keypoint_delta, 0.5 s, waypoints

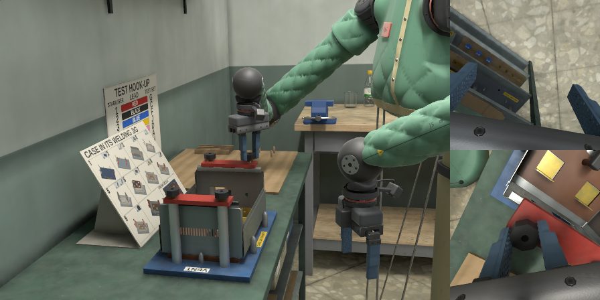R 57 380 1443, 0 100 0, -85 0 -53, 31. L 252 480 962, 0 100 0, 18 0 -98, 110. Base. Camera 583, -1 24 97, 100 4 0

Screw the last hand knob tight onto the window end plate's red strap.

R500500499518501501484501501 L500501500500499500500499500 B500500500
